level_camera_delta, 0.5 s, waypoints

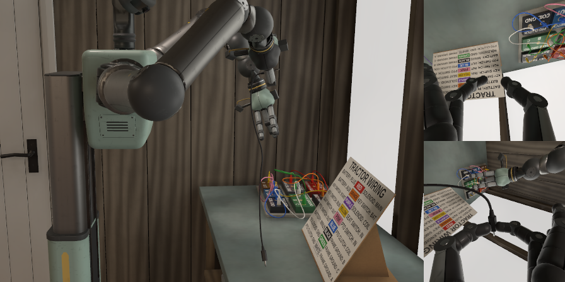R 157 48 1253, 26 47 85, -11 -86 50, 6, tips 0 -14 129, 23 95 135, 0 9 131, -23 96 135. L 211 260 1527, 38 92 -7, 29 -4 96, 22, tips 0 20 145, 23 -101 131, 0 -19 147, -23 -103 129. Base. Camera 606, 0 19 98, 100 -1 0

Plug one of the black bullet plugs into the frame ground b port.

R500500499500500500494t500502499i500499501m500497498r500500500 L500500499500500500499t500500500i500496496m500500500r500500501 B507523443
